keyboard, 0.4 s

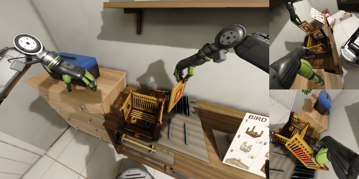R 243 275 375, 15 99 0, -84 12 52, 4, tips 16 38 125, 21 57 125, 4 55 125, -12 52 122, -28 53 109. L -256 291 327, 0 100 0, -100 0 -9, 96, tips 15 12 123, 21 -106 124, 4 -106 125, -13 -107 122, -28 -104 102. Base. Camera 1426, 0 67 74, 100 0 0

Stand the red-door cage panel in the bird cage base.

R> a65 r34 s45 i2 e21 j2 x4
